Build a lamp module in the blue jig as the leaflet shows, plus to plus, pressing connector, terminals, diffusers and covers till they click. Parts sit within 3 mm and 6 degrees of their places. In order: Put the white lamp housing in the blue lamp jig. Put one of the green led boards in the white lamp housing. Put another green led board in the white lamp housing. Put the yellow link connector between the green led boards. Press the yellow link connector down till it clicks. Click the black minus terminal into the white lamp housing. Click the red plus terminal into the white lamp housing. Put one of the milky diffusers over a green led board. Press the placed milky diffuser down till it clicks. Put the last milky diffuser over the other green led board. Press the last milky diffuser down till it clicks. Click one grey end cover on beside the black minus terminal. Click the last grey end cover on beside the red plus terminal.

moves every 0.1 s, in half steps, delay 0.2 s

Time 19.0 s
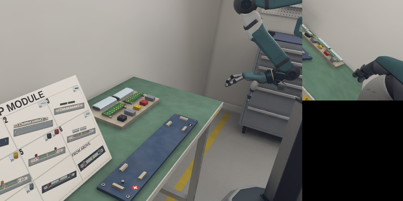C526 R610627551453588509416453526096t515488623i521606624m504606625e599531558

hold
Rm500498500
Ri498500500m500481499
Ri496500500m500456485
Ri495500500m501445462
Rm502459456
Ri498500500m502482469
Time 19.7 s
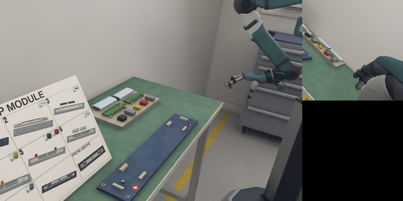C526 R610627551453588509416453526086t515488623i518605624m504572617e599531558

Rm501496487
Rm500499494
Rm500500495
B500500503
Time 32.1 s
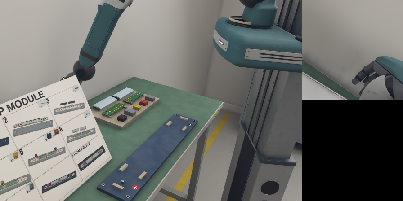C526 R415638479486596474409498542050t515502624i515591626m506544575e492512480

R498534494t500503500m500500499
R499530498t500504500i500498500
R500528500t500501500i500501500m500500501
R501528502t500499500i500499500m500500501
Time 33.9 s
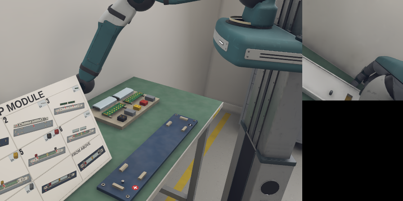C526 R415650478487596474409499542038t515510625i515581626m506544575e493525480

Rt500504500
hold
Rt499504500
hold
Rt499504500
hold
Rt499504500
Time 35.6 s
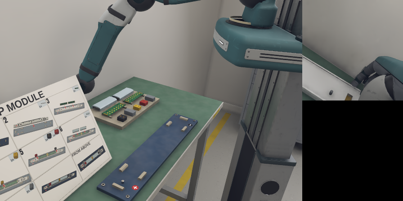C526 R415650478487596474409499542031t516516624i515580625m506544570e493525480

R499498502502498499500t501516498i502485499m500500497
R497496503t501517497i502485498m500500497
R496492501502496501500t500517497i501483498m500500497
R498488501m500501498
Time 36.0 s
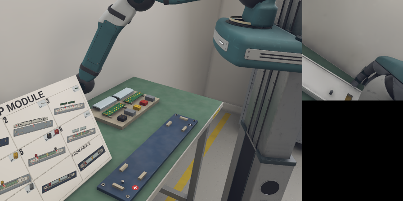C526 R415650478487596475409499541031t516516624i516580625m506544565e493525480

R500478500502498499500m500501498
R500468500
R500444500
R502426499
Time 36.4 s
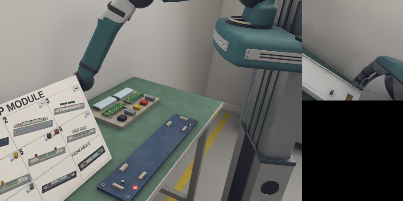C526 R415647478487596476408498539031t515517624i514580625m506545563e493522480

R502426499
R504444499
R499468498
R499488498
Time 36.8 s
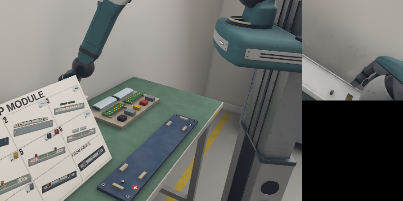C526 R415634478487596476408497539031t515517624i514580625m506545562e492509480

hold
hold
R517508518498506492500
R535518540497510482500
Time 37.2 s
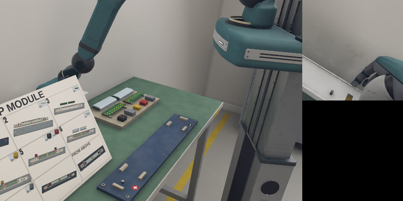C526 R415631478488596476408498539031t515517624i514580625m506545562e492505480

R554514562498512478500
R564502578500512477500
R570486585501510479500
R568472585503506481500
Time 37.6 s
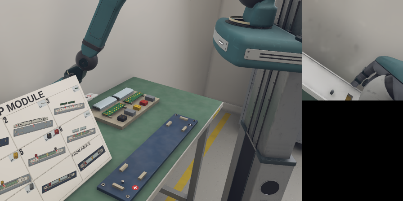C526 R423634487497597475411509545031t515517624i514580625m506545562e493504484

R568460583506500482500
R569456581508496481500
R572454576507492480500
R577456571506488476500
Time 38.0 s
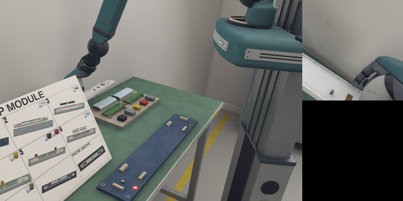C526 R438628503509597478415519549031t515517624i514580625m506545562e496494494

R583460563505482472500
R589468555501476467500
R590476544499470465500
R587482533497466466500
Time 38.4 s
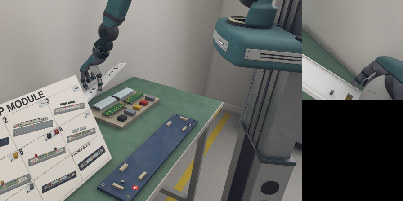C526 R454620517527595483415532541031t515517624i514580625m506545562e502483502

R584486519494462469500
R581486508492458471500
R578488498491456473500
R573488495490456478500
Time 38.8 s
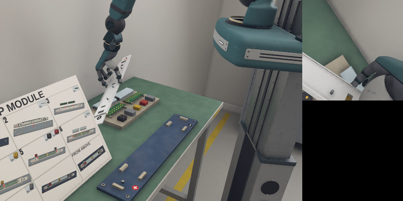C526 R473616523551586491417552520031t515517624i514580625m506545562e507478508

R570490492491454482500
R567490488490454484500
R565490487488454487500
R563490487488454487500
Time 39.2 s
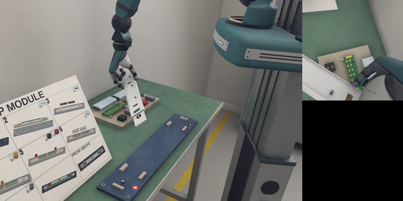C526 R488614522563577504423563491031t515517624i514580625m506545562e509475509

R561494490487452489500
R560494490487452491500
R557496495486454493500
R553500498486454493500
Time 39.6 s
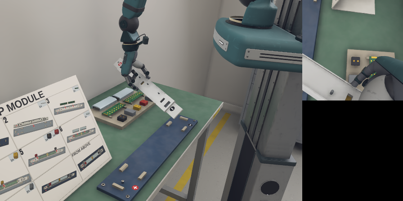C526 R503612520565573522439567458031t515517624i514580625m506545562e511472510

R552506503484454494500
R548508508482456496500
R537510513485464498500
R526508512489476499500
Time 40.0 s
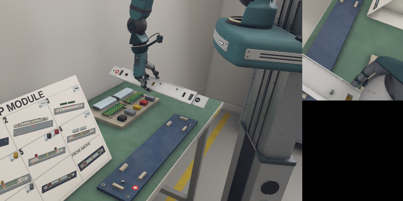C526 R513612521559574532456563436031t515517624i514580625m506545562e513471512

R512504505494488500500
hold
R499500498
R499500498500500500500
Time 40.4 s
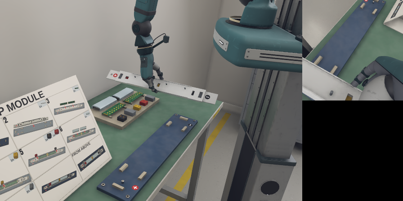C526 R517614524554576536467559426031t515517624i514580625m506545562e514473516

hold
B493500504
B482500511
B468499519
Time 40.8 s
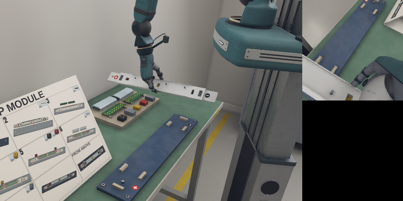C526 R517614523554576536468559426031t515517624i514580625m506545562e514473515

B457499526
B446499531
B439498535
B434498540
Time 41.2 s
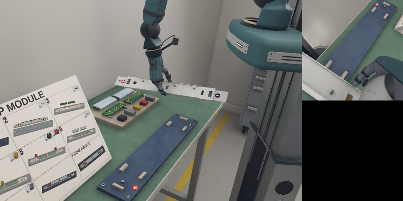C526 R530614518552576540473559424031t515517624i514580625m506545562e528473510

B433497541
B434498539
B437498537
R498500500 B444498532
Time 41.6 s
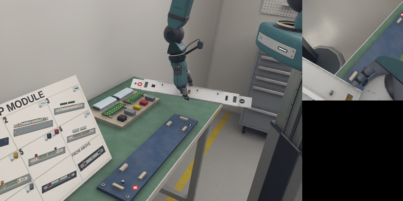C526 R550614511547576545481559422031t515517624i514580625m506545562e546473504

B453498529
B465499520
B478499512
R496500502 B491500505
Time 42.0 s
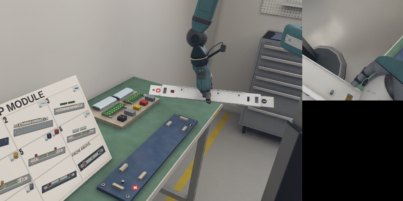C526 R569614508543576549488559420031t515517624i514580625m506545562e566473500

B502500508
B510500520
B517500536
R498500496 B522501550
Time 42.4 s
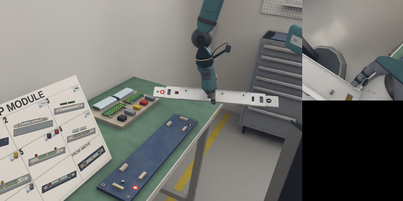C526 R571614507542576550489559420031t515517624i514580625m506545562e571473499

B527501562
R498500496 B531502571
B535502576
B537502580
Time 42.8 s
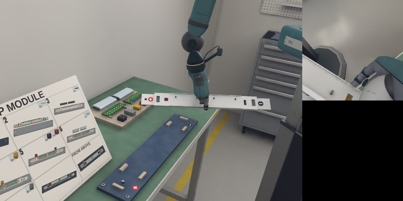C526 R559614491534576556501559419031t515517624i514580625m506545562e561473485

B537503580
B535503580
B533502574
B530502566
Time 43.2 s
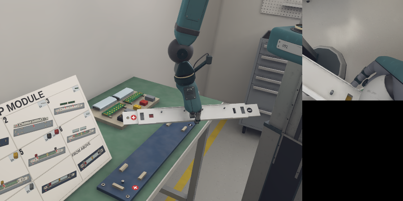C526 R544614460519576563521559422031t515517624i514580625m506545562e547473452

B526502557
B521501546
B515501531
B509500517
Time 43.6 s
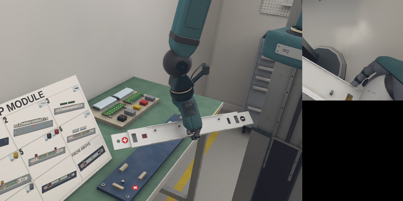C526 R539614439509576565533559426031t515517624i514580625m506545562e543473434

R499498504
hold
hold
hold
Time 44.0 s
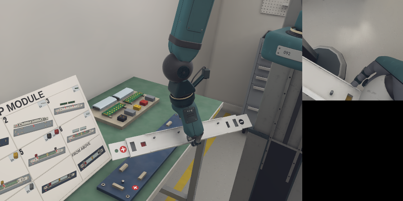C526 R538614433507576565536559428031t515517624i514580625m506545562e542473426

R500500500
hold
hold
R495506514496490495500
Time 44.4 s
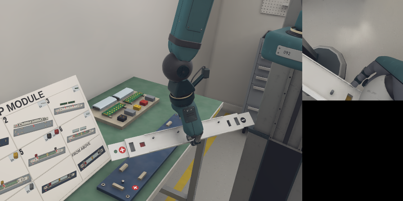C526 R538614434507576565536559428031t515517624i514580625m506545562e542473426

R487514528494478488500
R477526545490470480500
R469534554485464477500
R461540561480464473500
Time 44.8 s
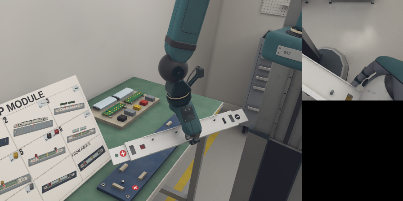C526 R536616438505577563546554430031t515517624i514580625m506545562e540475429

R456544562477466471500
R453546562475470470500
R454546561473472473500
R457544560470474473500
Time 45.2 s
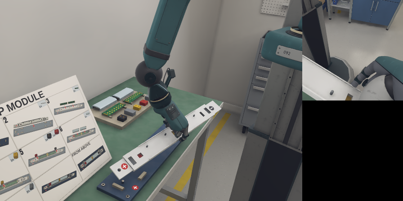C526 R528625450507585552572532438031t514517624i514580625m506545562e533487440

R462540556467474477500
R470532545471480482500
R481522530479486488500
R491512513489492495500
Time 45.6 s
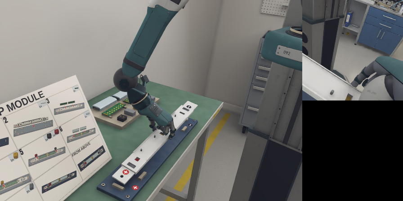C526 R520634463515593534586505448031t514517624i514580625m506545562e529506453

hold
hold
hold
hold
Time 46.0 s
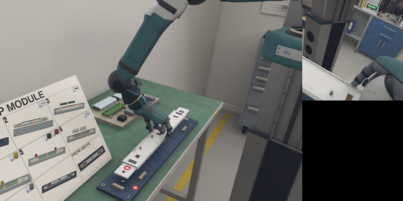C526 R518636466518594528588497452031t514517624i514580625m506545562e529514457

hold
R500516500501500498500
R501534498
R501538498501500498500
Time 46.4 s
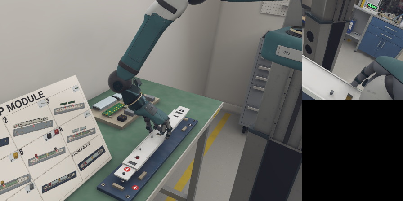C526 R518636465518594528588498452031t515517624i514580625m506545562e529514457

R500528500
R500514500
R500506500500500500500
R500500500
